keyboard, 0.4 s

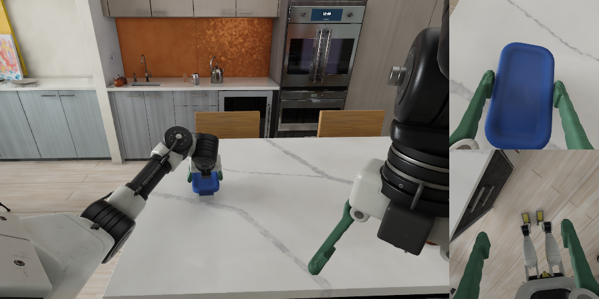R 177 284 186, 0 100 0, 73 0 -68, 124. L -74 502 792, -8 77 64, 99 0 12, 101. Camera 573, 0 44 90, 100 0 0

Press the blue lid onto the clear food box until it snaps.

L> f7 x10
